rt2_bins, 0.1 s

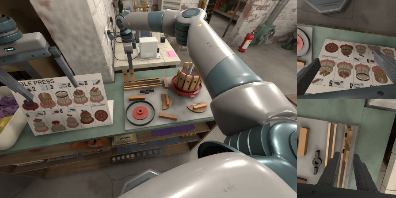R 775 -217 173, 0 0 -100, 96 -28 0, 33. L 520 144 334, 0 0 -100, 0 100 0, 128. Base. Camera 126 -34 610, 58 -28 -76, -44 -90 0

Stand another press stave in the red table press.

0 128 128 121 128 128 128 190 128 128 128 128 128 128 0 128 128 128
